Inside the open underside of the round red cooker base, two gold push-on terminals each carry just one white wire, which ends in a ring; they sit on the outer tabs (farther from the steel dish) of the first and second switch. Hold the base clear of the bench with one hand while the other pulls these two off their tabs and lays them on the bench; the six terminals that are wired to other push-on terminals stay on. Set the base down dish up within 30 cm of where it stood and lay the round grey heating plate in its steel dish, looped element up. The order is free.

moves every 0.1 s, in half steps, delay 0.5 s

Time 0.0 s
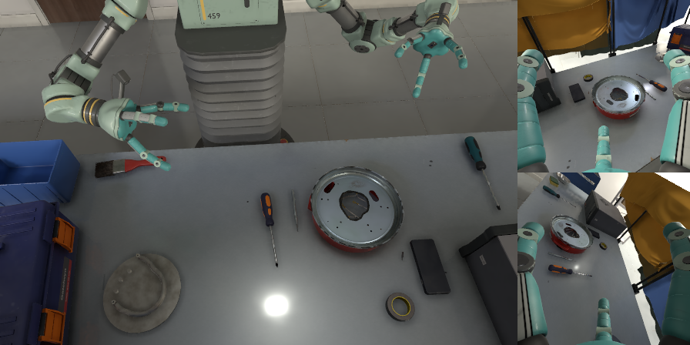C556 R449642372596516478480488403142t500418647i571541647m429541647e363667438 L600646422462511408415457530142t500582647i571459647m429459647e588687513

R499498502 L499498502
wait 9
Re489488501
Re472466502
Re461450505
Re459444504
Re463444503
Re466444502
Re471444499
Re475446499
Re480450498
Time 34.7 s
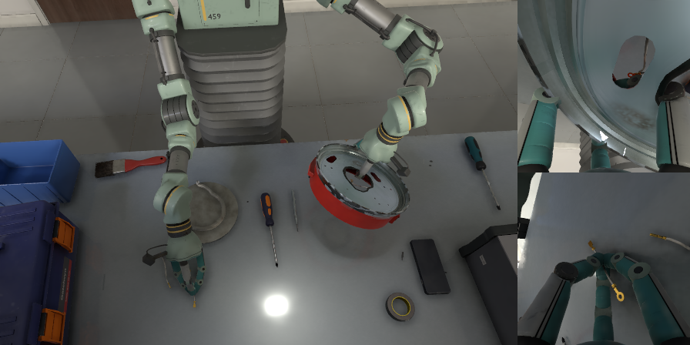C556 R453721310514569429487573567000t500493649i505502647m495502648e440680423 L569700386485599505452496413015t500520638i507488637m495487636e604649449

R499494504 L497524501500500494500e489504488
R499486504 L497512501e495506496
R497474503 L496506501497500503500t500486496i486515489m513514490e497506501
R494460506500498500500 L496500501494500505500t500498500i497503499m502503499
R485448514 Lt500501501i501500500m499500500
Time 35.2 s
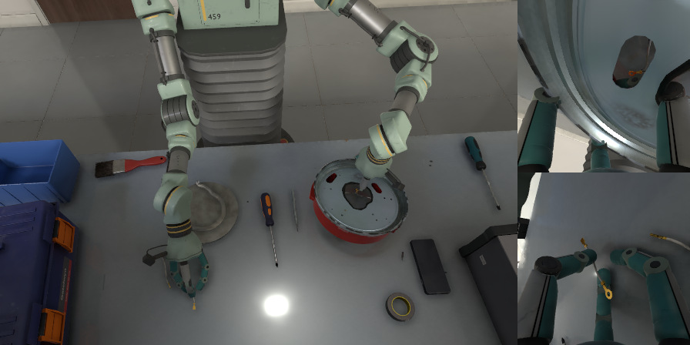C556 R453721310514569429487573567020t500482646i515509646m485509646e440680423 L573715387506598520457520412015t500520638i507488637m495488636e597649440

R475438528504496501500 L498492499491500503500t500501501i502500500m498500500
R462432543506492502500 L498490499491500503500t500501502i502500500m498500500
R448432559509488505500e467518511 L496490499490500505500t500510507i509498503m491498503
R436434572511486505500e467518513 L496490499491500503500t500537511i532485507m467485508
R430434579513484504500e474514509 L496492499491500503500t500553505i556473505m441478506
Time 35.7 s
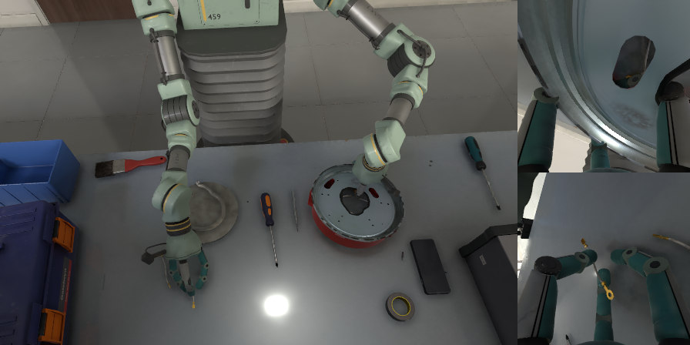C556 R452716310514569429487573567020t500482646i516509647m485509647e440680423 L573719387507598521457522412019t500522639i508486638m495486637e596650439

R425434581513484504500e474508502 L498494499491500503500t500549496i556478499m436475497
R425438581513484504500e463504497 L498498499492500504500t500522495i527491499m468489498
R426438582513484504500e441500494 L499496497492500504500t500504498i504501500m496500500
R425438581513484504500e416496493 L496494499493500502500m509505503
R424436583513484504500e387490492 L496494499493500502500i496502502m507504503
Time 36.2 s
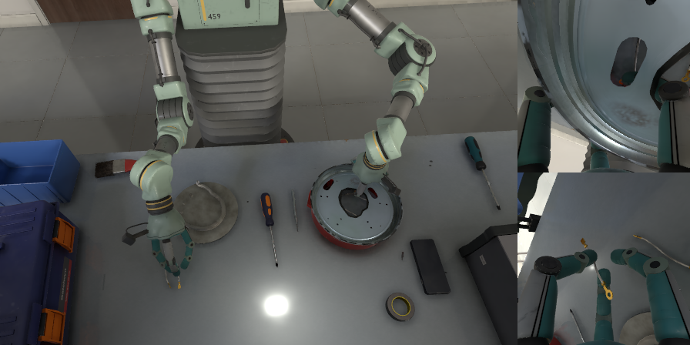C556 R442702322517573434480568570020t500482646i516509647m485509647e433685427 L573718386505599516456516412065t500549651i528476645m474475644e598650441

R422436583515484505500 L496494499495500503500
R424436583515484505500 L498496499495500503500
R424434583515484505500 L498496499495500503500t500498500
R427438580513484504500 L498496499493500502500t500496500
R434444572511486504500 Lt500495500
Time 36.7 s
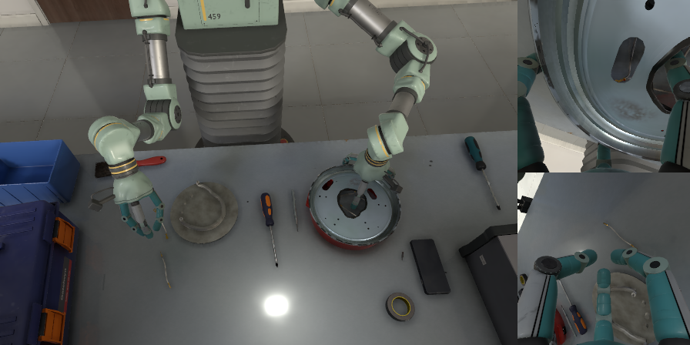C556 R426688341522580444468560573020t500482646i516509647m485509647e418686427 L573718385503599510456510411138t500582647i564462646m435462646e599651444

R444452560510488503500 Lt500494500
R459464544508490502500
R474476530506494502500
R487488515
hold
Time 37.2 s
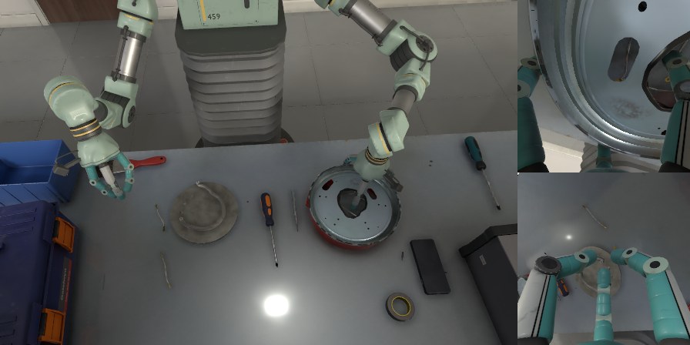C556 R411675358524585454458552574020t500482646i516509647m485509647e389679428 L572718384501600506456506410134t500579647i563463647m437464647e600651445

hold
hold
hold
hold
hold
